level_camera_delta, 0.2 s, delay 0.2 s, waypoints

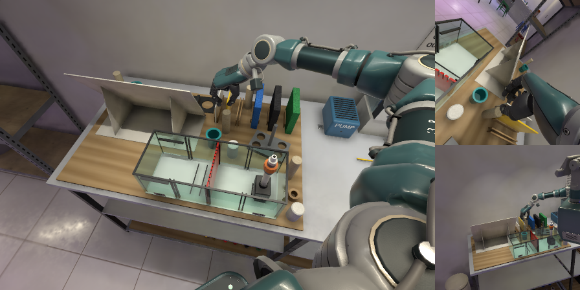R 22 496 527, -2 100 7, -98 -3 19, 17, tips 15 31 125, 23 63 126, 7 63 126, -10 40 66, -21 39 60. Base. Head -28 54. Camera 701, 0 82 58, 100 0 0

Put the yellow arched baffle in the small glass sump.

R518502593512501497500t500501500i500500500m500499500r500500499l500500500 B500500500 E495499
